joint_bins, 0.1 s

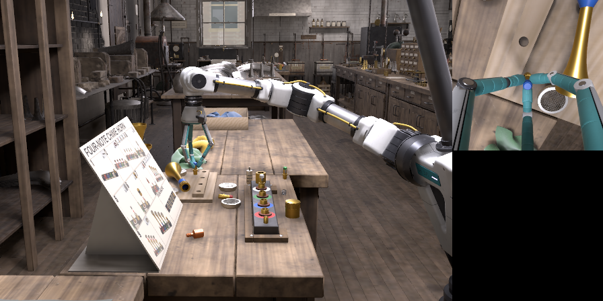R joints 139 51 -112 64 105 -100 23, 717 -521 57, 0 0 -100, 98 -22 0, 8, tips 0 -10 199, 9 5 199, -9 5 199. Torso joints 127. Base. Camera 728 1133 471, -7 -97 -22, -100 7 -1

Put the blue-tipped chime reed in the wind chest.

126 125 131 122 127 125 125 0 128 128 128 128 128 128 128 128 128 130 128 128 128
